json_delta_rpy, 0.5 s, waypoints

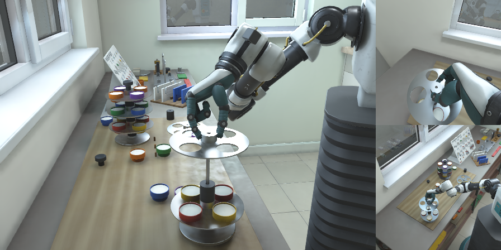R 470 -377 246, 43 25 -87, 50 -87 0, 16, tips 15 24 124, 15 65 125, 7 45 63, -10 43 56, -22 42 51. Base. Camera 1055 -165 504, -85 -37 -36, -40 92 -1

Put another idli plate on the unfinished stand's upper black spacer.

{"arm": {"position": {"x": 0.1, "y": -1.4, "z": -11.9}, "rotation": {"roll": 0.1, "pitch": 0.1, "yaw": 1.9}, "grip": 0.00, "thumb": {"thumb_x": 2.0, "thumb_y": 21.4, "thumb_z": -5.9}, "index": {"index_x": 2.7, "index_y": -19.1, "index_z": -6.7}, "middle": {"middle_x": 0.0, "middle_y": 0.1, "middle_z": 0.0}, "ring": {"ring_x": -0.2, "ring_y": 0.2, "ring_z": -0.3}, "little": {"little_x": 0.4, "little_y": 0.1, "little_z": 0.1}}, "base": {"forward": 0.1, "left": 0.1, "turn_left": 0.0}}
